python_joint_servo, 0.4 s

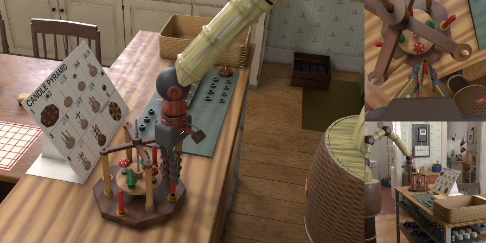R joints -18 17 35 88 0 40 43, 575 180 120, 0 -1 -100, -41 -91 1, 11. Torso joints 310. Base. Camera 365 1044 907, 18 -80 -57, -97 -23 2
arm.servo_j([-0.320, 0.305, 0.604, 1.528, -0.006, 0.704, 0.750])
arm.gripper.move(0.011)
torso.move(0.310)
base.move(0.000, 0.000, 0.000)

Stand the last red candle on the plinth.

arm.servo_j([-0.319, 0.299, 0.629, 1.508, -0.006, 0.703, 0.750])
arm.gripper.move(0.000)
